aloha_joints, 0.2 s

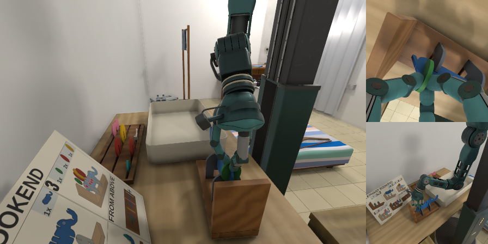R joints -76 3 115 14 -77 160, 147 370 160, 1 4 -100, 13 -99 -4, 1, tips 0 -13 152, 6 3 150, -6 3 151. Torso joints 783. Base. Camera 230 681 404, 8 -90 -42, -100 -7 -2
[-1.320, 0.046, 2.001, 0.247, -1.348, 2.789, 0.00, 0.000, -0.013, 0.152, 0.006, 0.003, 0.150, -0.006, 0.003, 0.151, 0.783, 0.000, 0.000, 0.000]

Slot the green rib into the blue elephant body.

[-1.319, 0.044, 1.994, 0.247, -1.345, 2.787, 0.00, 0.000, -0.007, 0.149, -0.001, -0.001, 0.146, 0.001, -0.001, 0.147, 0.783, 0.000, 0.000, 0.000]
